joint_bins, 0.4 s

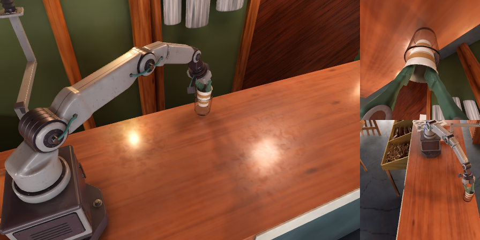R joints -27 77 36 0 40 0, 598 309 123, 39 20 -90, -46 89 0, 22. Camera 161 -458 752, 29 68 -68, 92 -38 1

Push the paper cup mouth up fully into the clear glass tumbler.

128 141 121 128 123 128 61
